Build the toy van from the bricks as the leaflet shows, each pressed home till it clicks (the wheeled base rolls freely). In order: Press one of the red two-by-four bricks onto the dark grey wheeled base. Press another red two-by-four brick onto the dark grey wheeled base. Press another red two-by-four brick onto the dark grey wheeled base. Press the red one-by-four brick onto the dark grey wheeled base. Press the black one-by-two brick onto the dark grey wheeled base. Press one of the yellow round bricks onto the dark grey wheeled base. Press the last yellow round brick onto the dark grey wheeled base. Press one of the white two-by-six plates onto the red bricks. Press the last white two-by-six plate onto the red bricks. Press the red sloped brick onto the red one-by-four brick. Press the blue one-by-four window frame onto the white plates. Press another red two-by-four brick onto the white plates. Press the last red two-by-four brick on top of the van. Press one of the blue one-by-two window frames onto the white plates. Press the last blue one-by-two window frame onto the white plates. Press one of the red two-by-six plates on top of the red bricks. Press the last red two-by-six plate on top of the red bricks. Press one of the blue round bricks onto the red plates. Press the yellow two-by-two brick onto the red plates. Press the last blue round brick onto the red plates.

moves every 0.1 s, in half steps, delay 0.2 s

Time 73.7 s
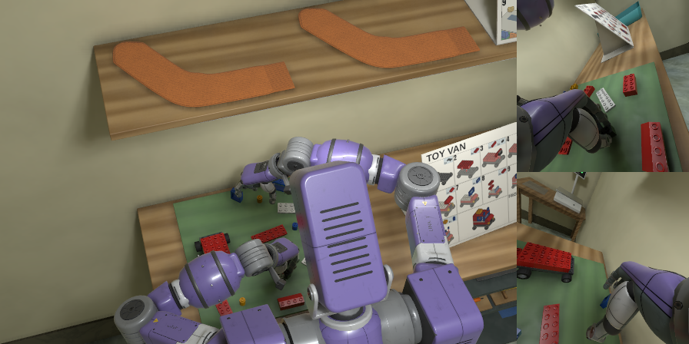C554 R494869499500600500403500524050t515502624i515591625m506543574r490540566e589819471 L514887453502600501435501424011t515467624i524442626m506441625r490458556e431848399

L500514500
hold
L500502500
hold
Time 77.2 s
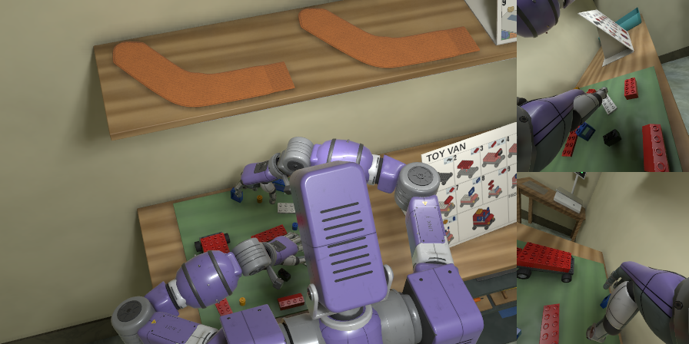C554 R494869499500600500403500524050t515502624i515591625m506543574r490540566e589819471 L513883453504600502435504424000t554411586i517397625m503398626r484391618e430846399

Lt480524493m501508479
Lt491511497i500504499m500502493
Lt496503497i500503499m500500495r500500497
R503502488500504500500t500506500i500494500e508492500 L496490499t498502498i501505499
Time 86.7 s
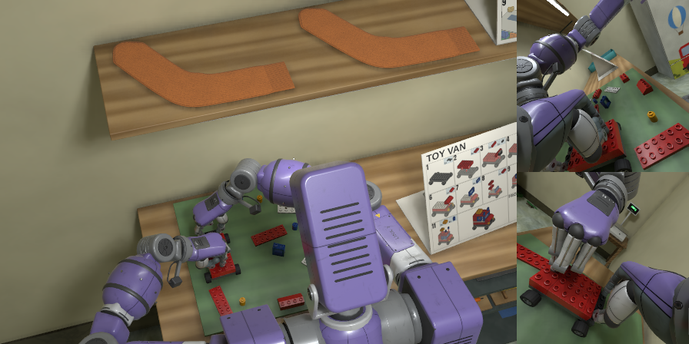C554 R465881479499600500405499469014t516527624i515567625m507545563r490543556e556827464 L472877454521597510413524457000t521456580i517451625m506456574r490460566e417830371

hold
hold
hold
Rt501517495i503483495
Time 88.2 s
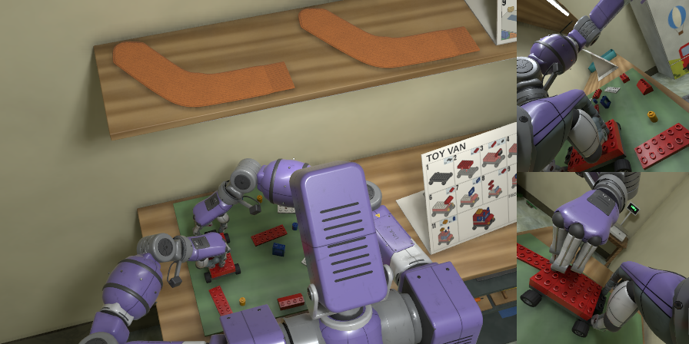C554 R465882479499600500405499469026t515518624i514575625m507543570r490540563e556827464 L472877454522597510413524457000t521456580i517453624m506456574r490460566e417830371

R500466500
R500474500
Rm500500501
hold
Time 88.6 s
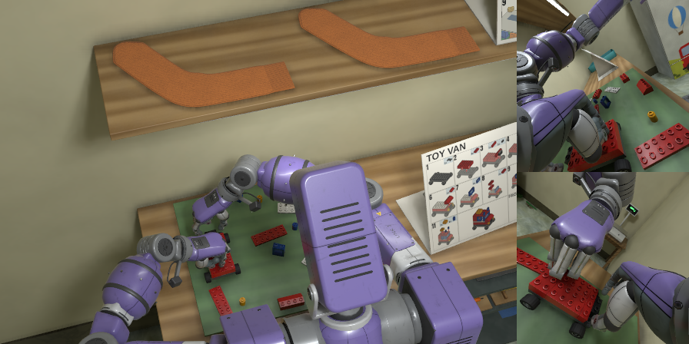C554 R465877479499600500405499469026t515518624i514576625m507543573r490540566e557824465 L472877454522597510413524457000t521456580i517453624m506456574r490460566e417830371

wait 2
Rt500495501i500506501
Rt500485501i500516501
Rt500476500i500525499
Rt501476498i501522498
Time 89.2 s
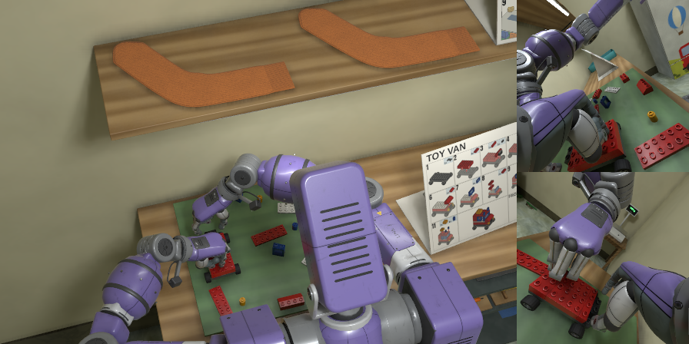C554 R465877479499600500405499469041t515509625i514587627m507543574r490540566e557824465 L472878454522597510413524457000t521456580i517453624m506456574r490460566e417830371

Rt501484497i501514497
Rt500492498
hold
Ri500501500
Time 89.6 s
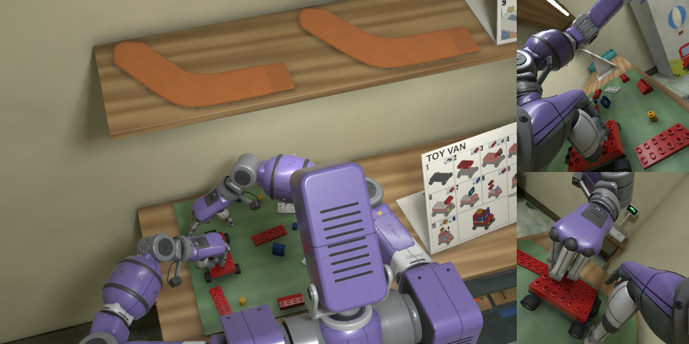C554 R465877479499600500405499469070t515489623i515605624m507543574r490540566e557824465 L472878454522597510413524457000t521456580i517453624m506456574r490460566e417830371

hold
hold
hold
hold
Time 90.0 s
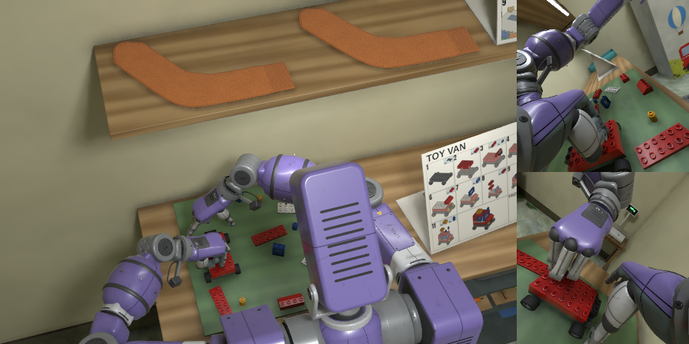C554 R465877479499600500405499469072t515488623i515606624m507543574r490540566e557824465 L472878454522597510413524457000t521456580i517453624m506456574r490460566e417830371

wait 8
L498498499
L494482498499492502500
L486468498499482504500
L473466494496472507500
L461476491493468509500
L453484489493464509500
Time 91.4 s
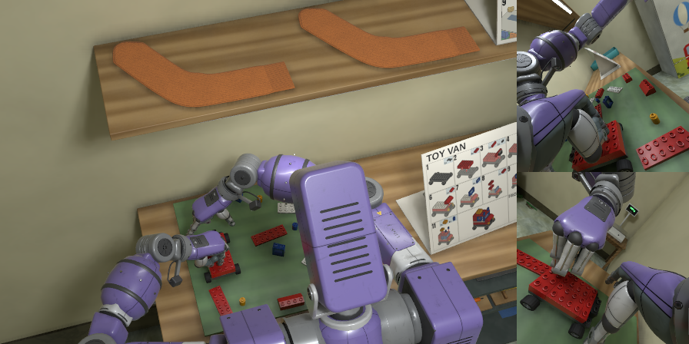C554 R465877479499600500405499469072t515488623i515606624m507543574r490540566e557824465 L469873453518598511418521447000t521456580i517453624m506456574r490460566e416827368

R501498498t500508502i500497501 L451490488493464509500
R506484485500506500500t500513502i500492502 L451492488491464508500
R516472467500512500500t500515500i500489501 L453494489491464508500
R529476442500520500500t500512496i500487500 L451494490491464508500
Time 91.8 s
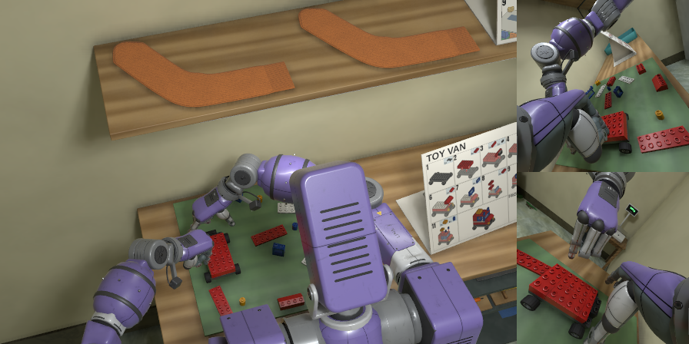C554 R465876478499600500405499470063t515494624i515602625m507543574r490540566e558824465 L459870451509599509433513427000t521456580i517453624m506456574r490460566e416821360

R540490418500524500500t500509491i500489494e569458522 L451494490491464508500
R546502403500526500500t501512484i500487486 L451496490490464505500
R547510399498528499500t501509486i501489483 L451496490490464505500
R547520401496528501500t501511491i501490489 L449498490493472504500
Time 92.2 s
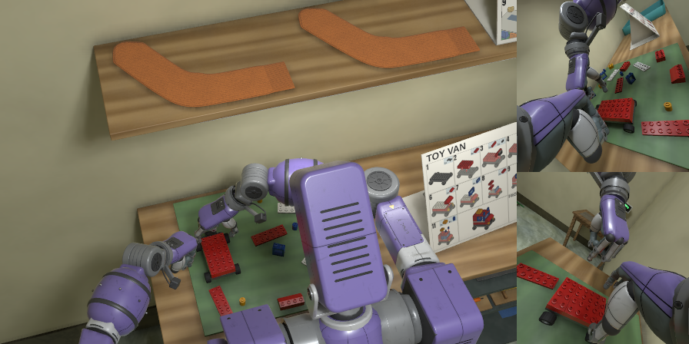C554 R471872465499600501401499484041t515508618i515587622m507543574r490540566e570816470 L450869449503600505451506413000t521456580i517453624m506456574r490460566e416817354

R546528403498528501500t501511496i501490495 L451498488495480503500
R543536408498526499500t500502500i500499499 L469498491496490501500
R538544417498522499500t500505498i501495498m500500498r500500498
R527544443500516500500t500500499i500496500m499500500r500500501 L499500502
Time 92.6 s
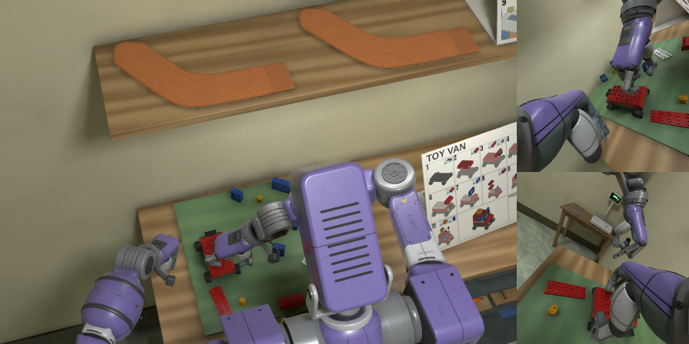C554 R482878443498600501400498505020t517523607i517572608m507543574r490540566e575816471 L439869446500600500468500405000t521456580i517453624m506456574r490460566e417814351

R516542465500510500500t500501500r500500501
R507526483t501502501i500498501m500500501
R502512494t501504500i501496499m500500499r500500499
Rt500501500i500499500m500501500r499500500
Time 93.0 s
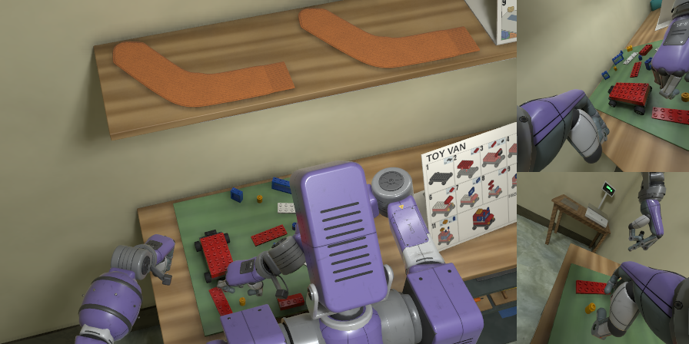C554 R486886435498600501401498513018t517523606i517569608m506543574r490540566e575825470 L439868446500600500468500405000t521456580i517453624m506456574r490460566e417814351

Rt500501499i500498499r500500499
R500502500t500499500i500502501m500500501r500500501
R499516502e500506500
R498530501498500501500e499514498
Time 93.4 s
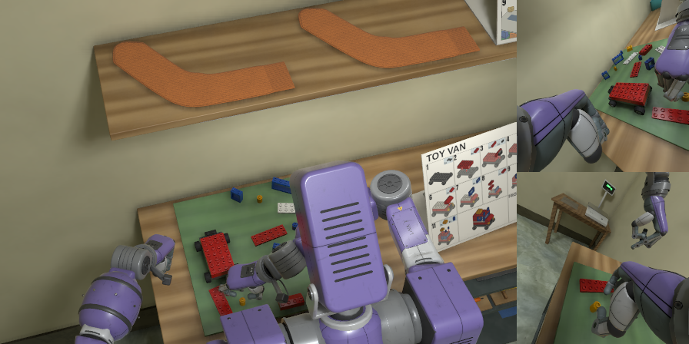C554 R486886434498600501401498513014t517526606i517567607m506544574r490540566e575825470 L439868446500600500468500405000t521456580i517453624m506456574r490460566e417814351

R498526499
R500516500
hold
hold
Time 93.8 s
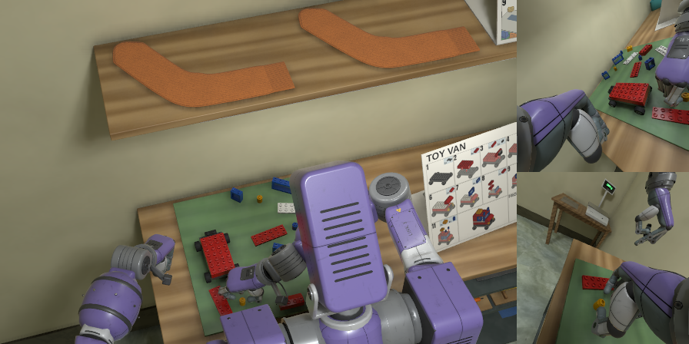C554 R486891434498600500401498513015t517525606i518568608m506543574r490540567e575827469 L439868446500600500468500405000t521456580i517453624m506456574r490460566e417814351

hold
Rt500505500i500495500
hold
Ri500495500
Ri500495500
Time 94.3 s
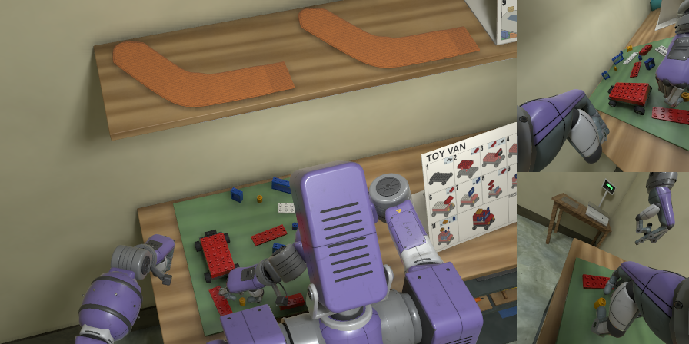C554 R486891434498600500401498513010t517529606i518565608m506543574r490540567e575827469 L439869446500600500468500405000t521456580i517453624m506456574r490460566e417814351

Rt500501500i500495500
Rt500502500i501494499
Rt500503500i501494499
Rt501504500i501495500
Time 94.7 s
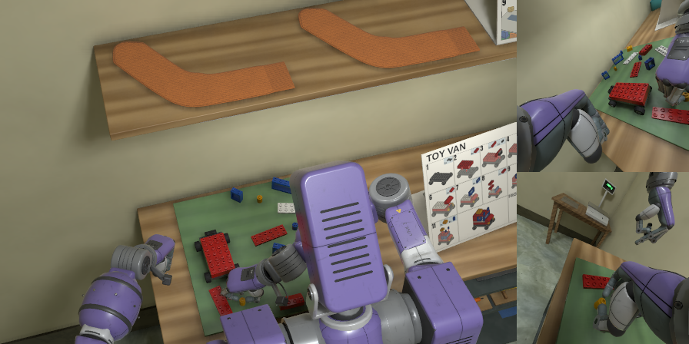C554 R486891434498600500401498513005t517531606i518560608m506543574r490540567e575827469 L439869446500600500468500405000t521456580i517453624m506456574r490460566e417814351

Rt500501500i500499500
Rt500502498i500498498m500500499r500500499
Rt501504497i501495496m500500497r500500497
Rt501506497i501493496
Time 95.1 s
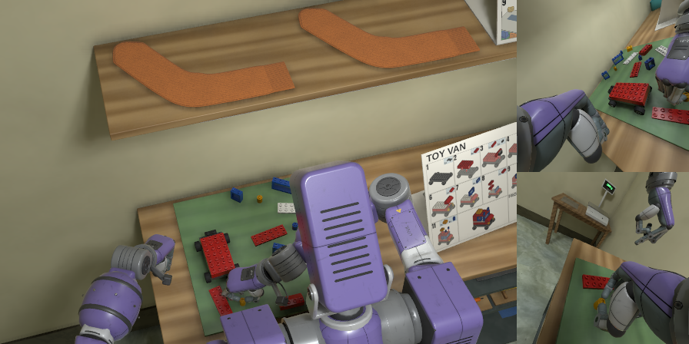C554 R486891434498600500401498513003t517532606i518558608m506543574r490540566e575827469 L439869446500600500468500405000t521456580i517453624m506456574r490460566e417814351

Rm500500497r500500497
Rt500505497m500500497r500500497
Rm500500497r500500497
Rm500500497r500500497
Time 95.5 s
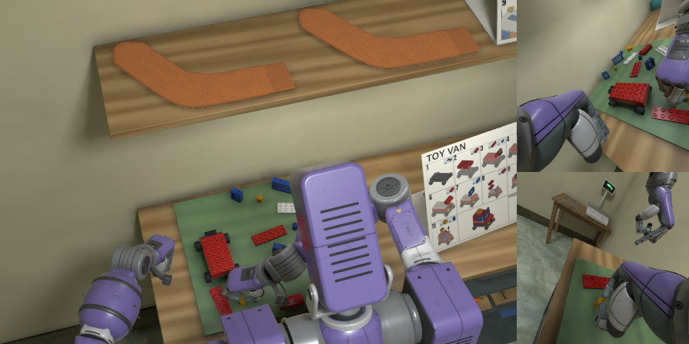C554 R486891434498600500401498513003t518533607i518558608m506543570r490540562e575827469 L439868446500600500468500405000t521456580i517453624m506456574r490460566e417814351

hold
R500488500m500500497r500501497
R500468500500502500500
R496448515500506500500m500500497r500501498 L510502501502506501500
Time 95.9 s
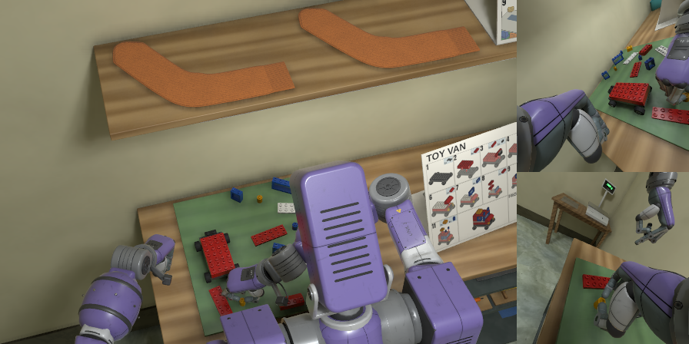C554 R486890434498600499401498513003t518533607i518558608m506543567r490541559e575827469 L439869446500600500468500405000t521456580i517453624m506456574r490460566e417814351

R487438540500512500500 L526504505506520500500
R479440565500516500500m500501498r500501498 L539506509509530496500
R474452582500518500500e501460502 L547504511510534495500
R472464590498518499500e499466502 L547504509510534495500
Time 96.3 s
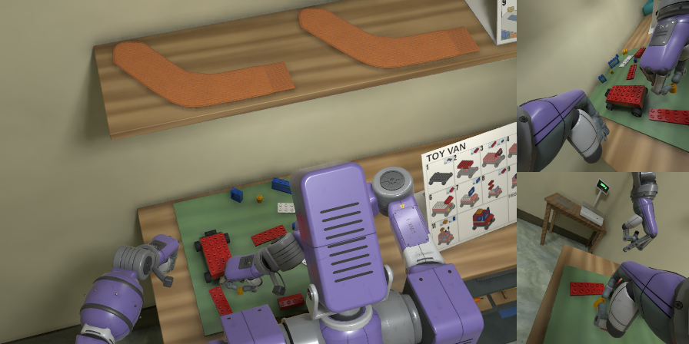C554 R484879441498600500402498520003t518533607i518558608m506544564r490542557e576820470 L444869447501600503457503410000t521456580i517453624m506456574r490460566e416815353

R471472594498520499500e494476500 L547504509508534494500
R471480594500518500500e488488499 L545504511508534494500
R471486596500518500500e484494498 L546502513509534492500
R471494596499518502500e480500496 L547502511509534492500
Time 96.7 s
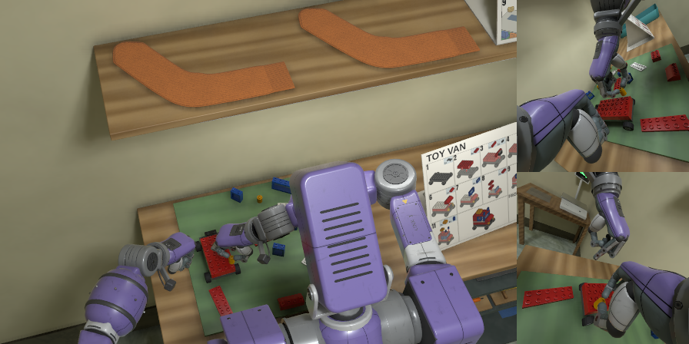C554 R477872463498600499406499535003t518533607i518558608m506544563r490542556e575814471 L455870450507599509434512425000t521456580i517453624m506456574r490460566e416819357

R470504589499516502500e476506495 L545504509507534491500
R476516576502512501500 L547506511507536491500e501520542
R484526549502508501500 L544510513507534491500
R492526527 L542512512507530491500
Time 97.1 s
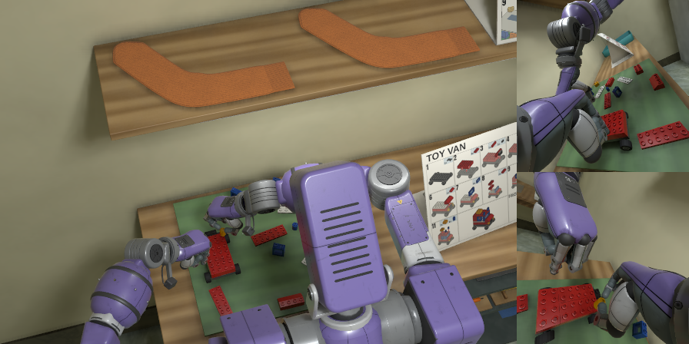C554 R472874480498600499410499544003t518533607i518558608m506544563r490542556e570815470 L465871452516598511419519444000t521456580i517453624m506456574r490460566e416824364

R497514512 L541522508504524493500
R499504502 L529526506501514496500
L514526502
L502520501
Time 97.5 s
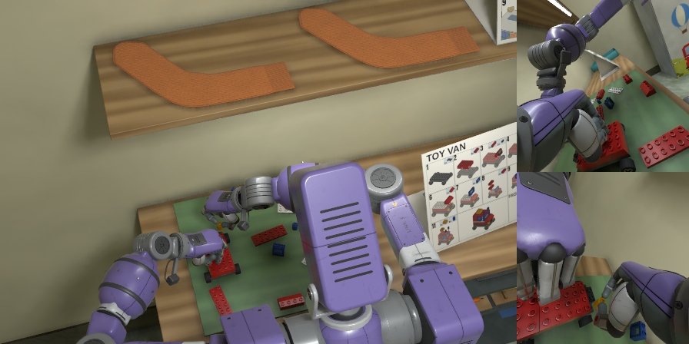C554 R471876482497600499411498545003t518533607i518558608m506544563r490542556e569817469 L472875454521597511413524457000t521456580i517453624m506456574r490460566e417829371

L500514500
L500508500
hold
hold
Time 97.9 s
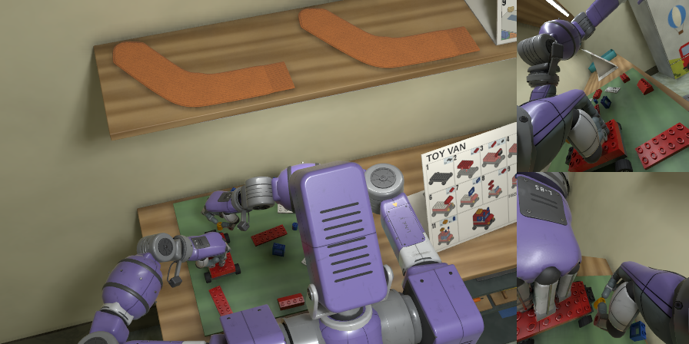C554 R471877482497600499411498545003t518533607i518558608m506544563r490542556e569817469 L472878454521597511413524457000t521456580i517453624m506456574r490460566e417830372

hold
R500506500498500499500
R499512498
R499518498
R499520498
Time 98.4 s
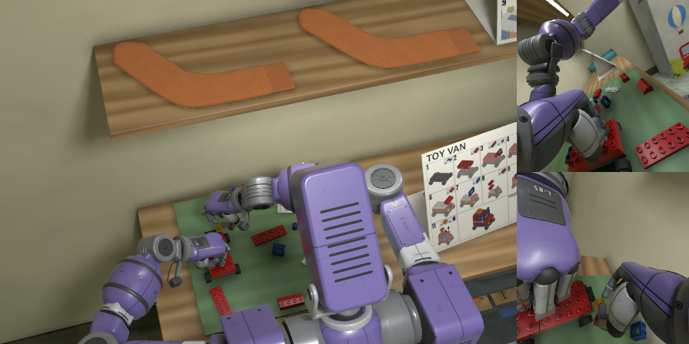C554 R471878482498600498411499545003t518533607i518558608m506544563r490542556e568818469 L472878454521597511413524457000t521456580i517453624m506456574r490460566e417830372

R499518498
R499516496t499505497m500501499r500501500
R499510498
R499508498
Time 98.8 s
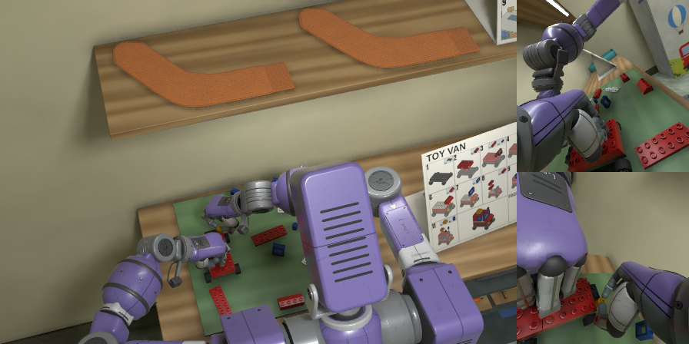C554 R471881481498600498411499545003t518533607i518558608m506545563r490543556e568820469 L472878454521597511413524457000t521456580i517453624m506456574r490460566e417830372

hold
R500502500
hold
hold
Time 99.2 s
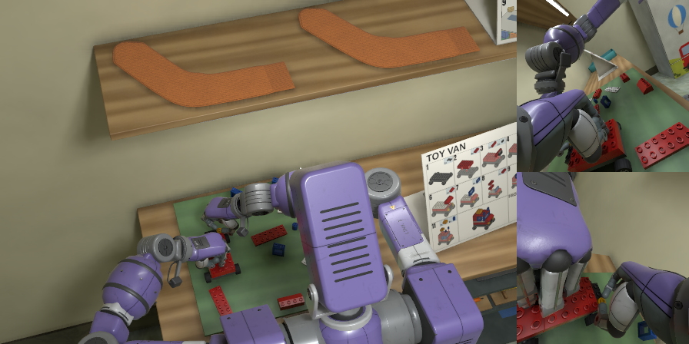C554 R470882481498600498411498545004t517533607i518558608m506545562r490543556e568821469 L472878454521597511413524457000t521456580i517453624m506456574r490460566e417830372

hold
Rt500507496i502490494 L500504500
R500502500 L499508502
R500504500
R500506500 L500502500
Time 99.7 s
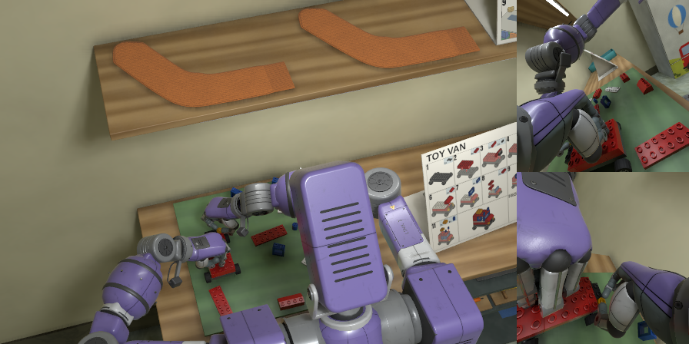C554 R470882481498600498411498545004t517533607i518558608m506545562r490543556e568821469 L472878454521597511413524457000t521456580i517453624m506456574r490460566e417830372

R500508500
R500508500
Li500498501
hold
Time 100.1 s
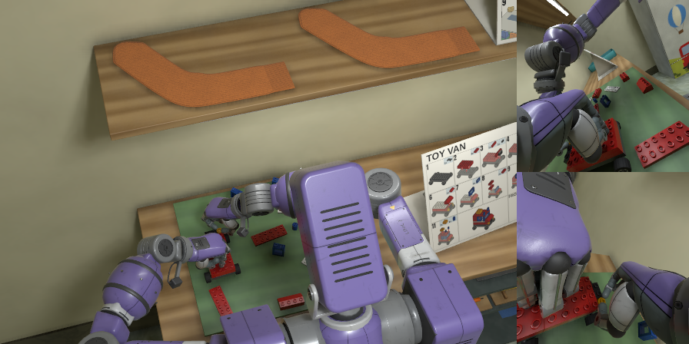C554 R471883481497600498411498545004t517533607i518558608m506545562r490543556e568821469 L472879454521597511413524457000t521456580i517453624m506456574r490460566e417830372

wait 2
L500498500
L500496500
R501504498 L499496502
Li500501500
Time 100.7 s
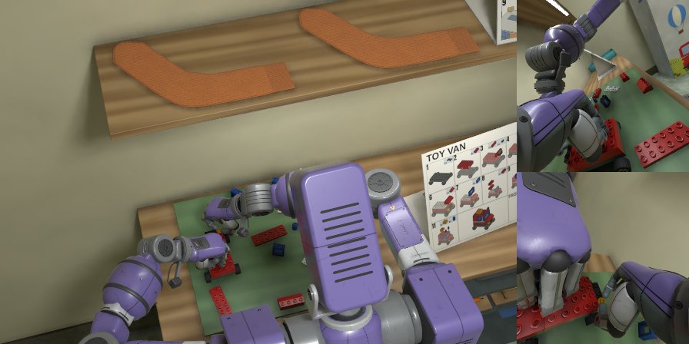C554 R471883481497600498411498545004t517533607i518558608m506545562r490543556e568821469 L472878454521597511413524457000t521456580i517452625m506456574r490460566e417830372

hold
hold
R500502500t501513492i503485491m500500501r500500501 L500500500
Rt501513494i503486492
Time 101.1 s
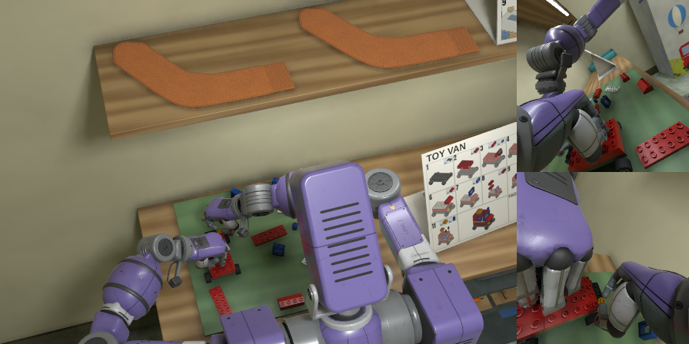C554 R471883481497600498411498545004t517533607i518558608m506545562r490543556e568821469 L472878454521597511413524457000t521456580i518453624m506456574r490460566e417830372

R500500500t500505498i501495498r500499500
Rt500499500i500501500m500500499r500500499
Rt500498500i500502500m500500499
Rt500497500i499503500
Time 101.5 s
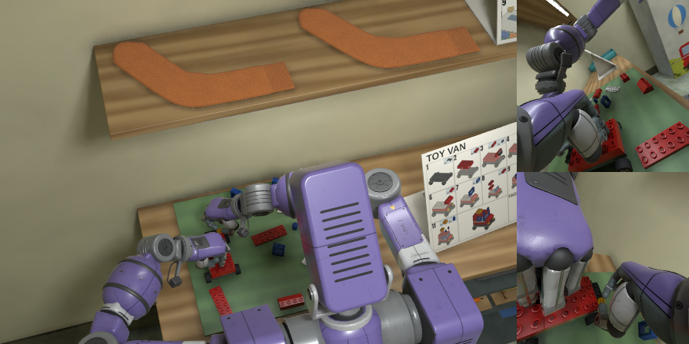C554 R471883481498600498411499545004t517533607i518558608m506545563r490543556e568821469 L472878454521597511413524457000t521456580i518453624m506456574r490460566e417830372

Rt500497500i499503500
Rt500495500i499507500m500499502r500499502
Rt500497500i499507500m500499506r500499505
Rt500499500i499504500m500499508r500499506
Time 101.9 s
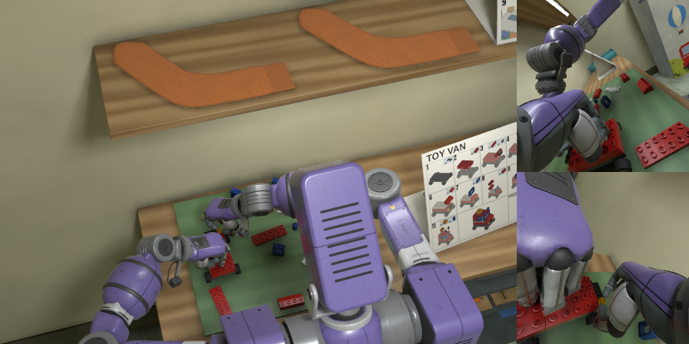C554 R471883481498600498411499545010t517529607i518562608m506545562r490543556e568821469 L472878454521597511413524457000t521456580i518453624m506456574r490460566e417830372

Ri500501500m500499507r500499505
R498498499m500500506r500499505
R498490499m500500504r500499504
R500478500r500499503
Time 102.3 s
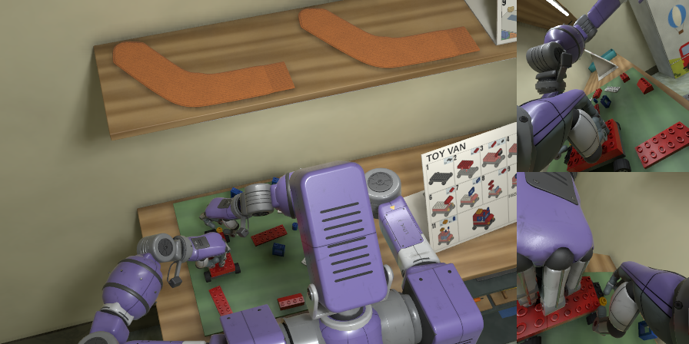C554 R471883481498600498411498545012t517528607i517566608m506543571r490541562e568821469 L472878454521597511413524457000t521456580i518453624m506456574r490460566e417830372

R502466501501496498500
R501462498501494496500e498470501
R501462498501494496500
R501468496501494498500
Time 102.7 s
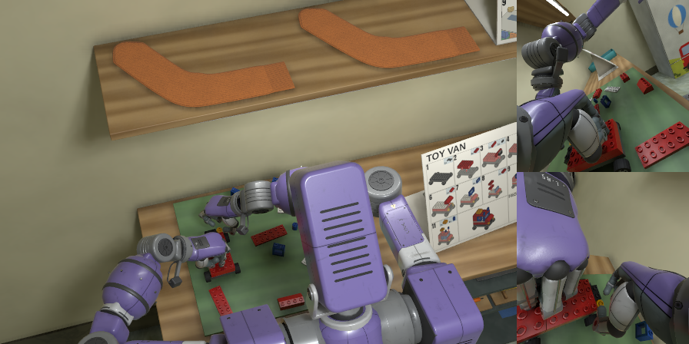C554 R471878481498600499410499543012t517528607i517566608m506544574r490540566e568818469 L472878454521597511413524457000t521456580i518453624m506456574r490460566e417830372

R501480498
hold
hold
hold
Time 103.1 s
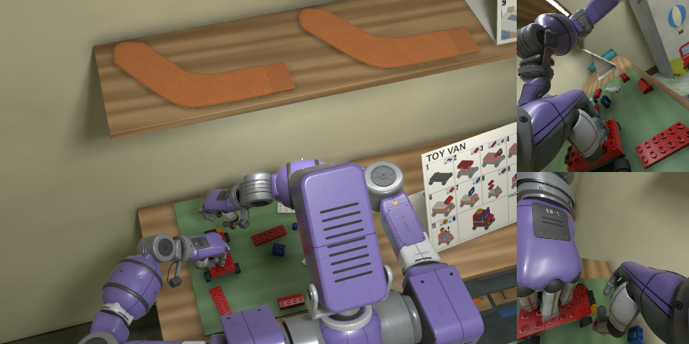C554 R471872480500600499409500541012t517528607i517566608m506544574r490540566e568815469 L472878454521597511413524457000t521456580i518453624m506456574r490460566e417830372

Rt504502501i499503502m500500502
Rt525514502i498515509m499500515r500499507
Rt543532495i501545508m497529546r499508533
Rt543548482i504564493m497582543r495549553
Rt522555470i509556482m499601513r494593532
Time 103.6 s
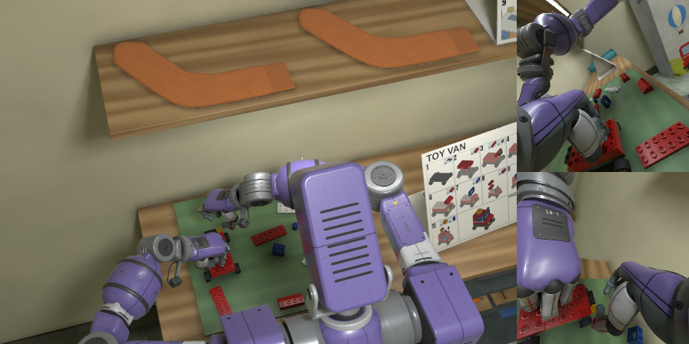C554 R471872480500600499409500541010t532535610i516576615m506543584r490539570e568815469 L472878454521597511413524457000t521456580i518453624m506456574r490460566e417830372

Rt497549468i508527485m501575485r494591500
Rt488530480i506509492m501532482
Rt490511493i502499501m500507495
Rt497494507i495478517m499480512r500495503
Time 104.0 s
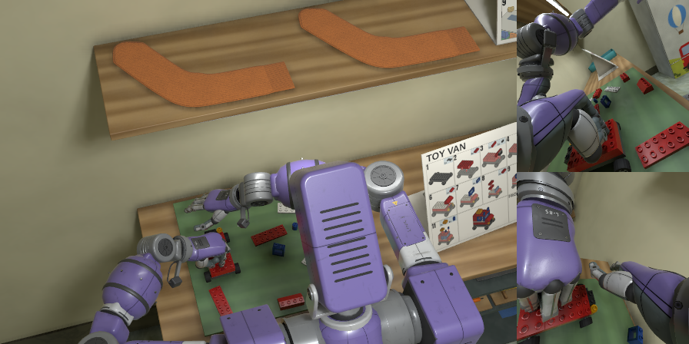C554 R471872480500600499409500541028t565598576i524638602m504644610r483632609e568815469 L472878454521597511413524457000t521456580i518453624m506456574r490460566e417830372

Rt495479513i491446527m500432516r502456518
Rt486465513i492422520m501404483r505413499
Rt473456503i497435507m503423455r506414461
Rt471461496i501464498m501465455r505449451
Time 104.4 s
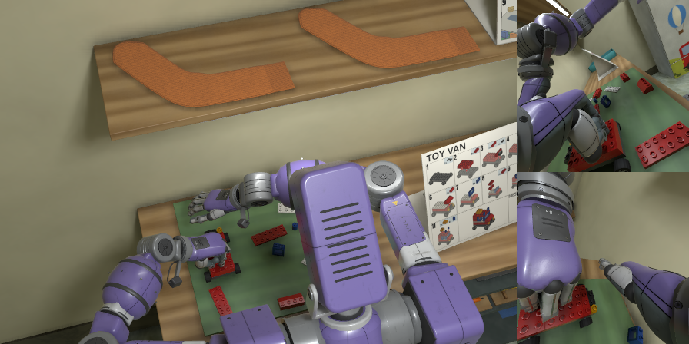C554 R471872480500600499409500541000t554590585i518603624m504600625r484611618e568815469 L472878454521597511413524457000t521456580i518453624m506456574r490460566e417830372

Rt480475495i501485497
Rt491490496i500493498m500499492r501498491
Rt496497497r500500494
R499508502502498499500t497498498i500498499r500500495
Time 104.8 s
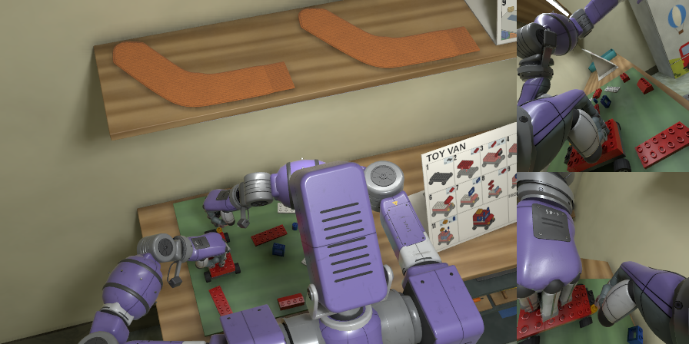C554 R471872480500600499409500541000t524547583i517552626m506544577r490540572e568815469 L472878454521597511413524457000t521456580i518453624m506456574r490460566e417830372

R500520506t498498499i500499500 L499504502
R500528506t499499499 L499506504
R499524504i500499500
R498518499i500499500 L500502500
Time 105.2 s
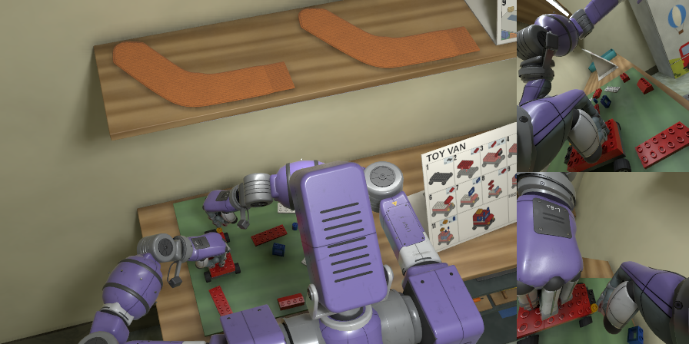C554 R471875481500600500408500540000t521544581i517548625m506543574r490540567e568817469 L472878454521597511413524457000t521456580i518453624m506456574r490460566e417830372

R499514498 Li499498501
R501512498
hold
R502506501i500502501
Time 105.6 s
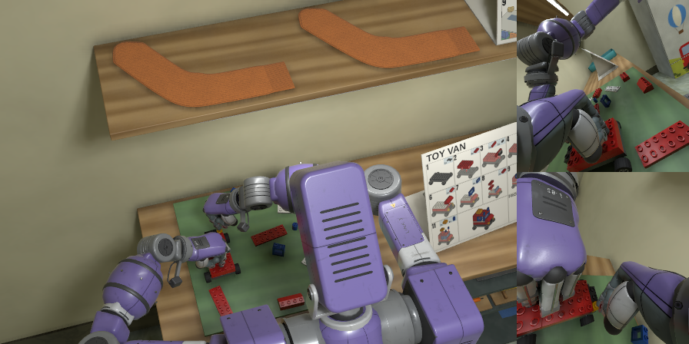C554 R470878481500600500408500540000t521544580i517547624m506543574r490540567e567818469 L472879454521597511413524457000t521456580i517453624m506456574r490460566e417830372

R502500501 Li500499500
R502488501 L499500502
R500468500 L499496502i500501500
R500464500e502472501 Li500499501
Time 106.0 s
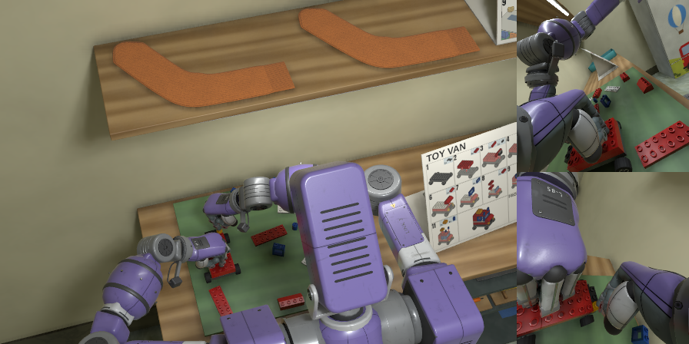C554 R471878481500600500408500540000t521544580i517548625m506543574r490540567e567818469 L472879454521597511413524457000t521456580i517453624m506456574r490460566e417830372

R501478498e500480500 L500496500i500501500
Ri500499500 Li500499500
Li500499500
Li500499500
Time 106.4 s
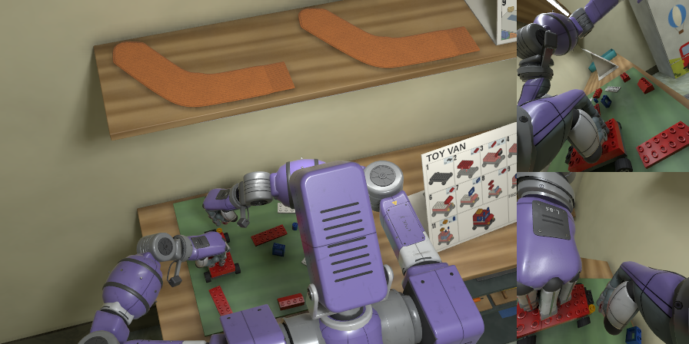C554 R471872481500600500408500540000t521544580i517549625m506543574r490540567e568814469 L472878454521597511413524457000t521456580i517453624m506456574r490460566e417830372

Rt500500502i499503501
Rt499498517i498518504
Rt496482538i497536504 Li500498501
Rt494453540i498549499
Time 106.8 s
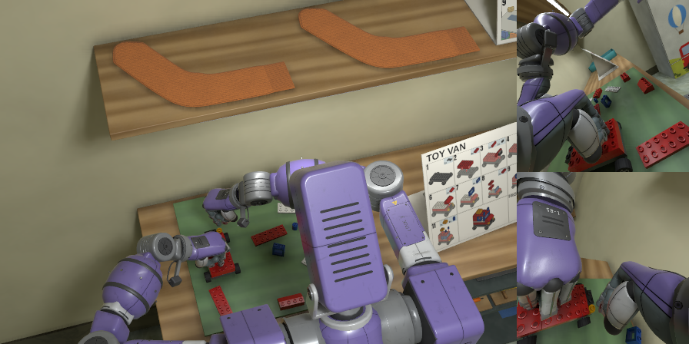C554 R471872481500600500408500540000t521544582i517549625m506543574r490540567e568814469 L472878454521597511413524457000t521456580i518455624m506456574r490460566e417830372

Rt496450525i500542496
Rt498462506 Li499499500
Rt499483498
Rt500493498
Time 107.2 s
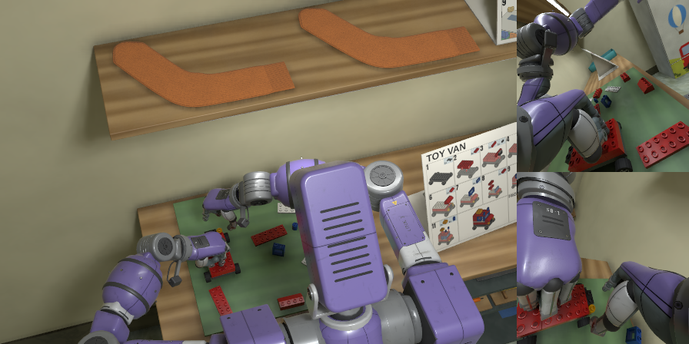C554 R471872481500600500408500540056t516499625i515598626m506543574r490540567e568814469 L472878454521597511413524457000t521456580i518453624m506456574r490460566e417830372

Rt500497499
hold
hold
R509486511500504500500t500507502i500498501 L498490499504500495500
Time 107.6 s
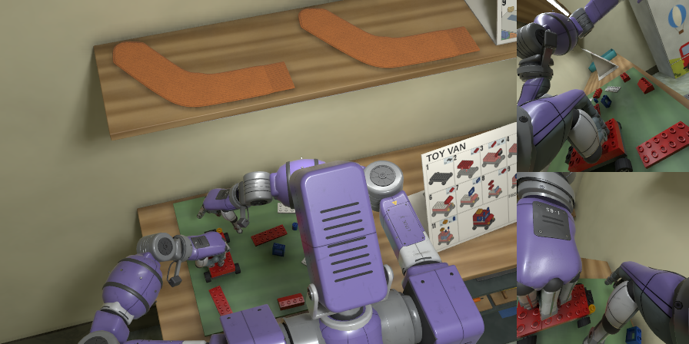C554 R471872481500600500408500540071t515488623i516604624m506543574r490540567e568814469 L472878454521597511413524457000t521456580i518455624m506456574r490460566e417830372

R521474527500508500500t500513502i500493501 L495482496505500489500
R540476549502512501500t500515500i500488501 L487484494509500484500
R553492563502514501500t500512497i500487497 L483490493510500478500
R560506573499514502500t500509492i500489492 L481498493511500476500i500498501
R562518576499514502500t500511484i500489484e548508505 L481502493510500478500
